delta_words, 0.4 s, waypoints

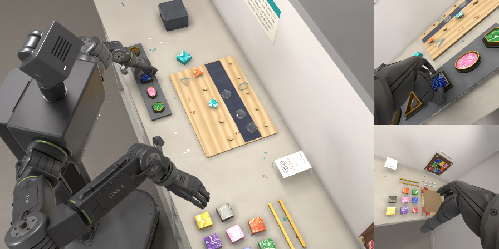R -16 1081 454, 0 100 0, 97 0 -24, 81, tips 13 -10 103, 18 89 104, 3 90 105, -11 90 102, -24 88 86. L -202 1504 1168, 4 99 -10, -95 1 -31, 24, tips 14 -14 91, 14 -65 92, 6 -37 58, -8 -34 50, -18 -35 44. Base. Camera 1531, -1 85 52, 100 2 0

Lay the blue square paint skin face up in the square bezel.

R right 0 tipaway 0 L right 6 up 14 near 2 open 1t500500500i499500500m500500500r500500500l500501501 B500500500
